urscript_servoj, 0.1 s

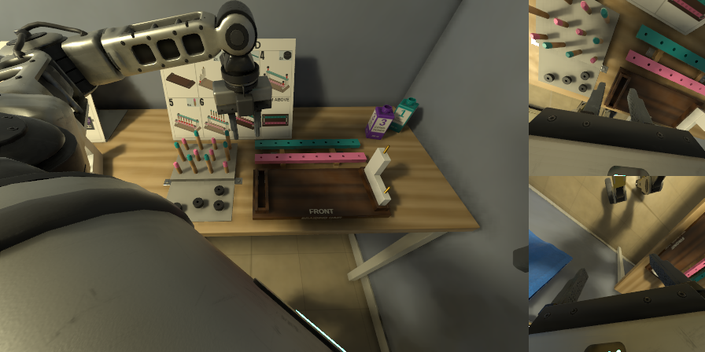R joints 107 56 -80 132 -66 101 -101, 295 -187 291, 0 0 -100, 0 100 0, 110. L joints 68 71 -65 119 86 -97 94, 374 306 172, 1 0 -100, 75 -67 1, 40. Torso joints 466. Base. Head 37 53. Camera 99 45 491, 49 36 -79, 60 -80 0
servoj([1.8621, 0.9823, -1.3880, 2.3000, -1.1589, 1.7692, -1.7660]) # right
rq_move(0) # right
servoj([1.1926, 1.2364, -1.1293, 2.0718, 1.4958, -1.6952, 1.6458]) # left
rq_move(161) # left
set_torso([0.466])
set_base([0.000, 0.000, 0.0000])
set_head([0.6452, 0.9183])

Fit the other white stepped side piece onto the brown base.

servoj([1.8629, 0.9816, -1.3879, 2.3011, -1.1588, 1.7697, -1.7643]) # right
servoj([1.1426, 1.4347, -1.1103, 2.1159, 1.5342, -1.6283, 1.5355]) # left
set_base([0.000, 0.000, 0.0001])
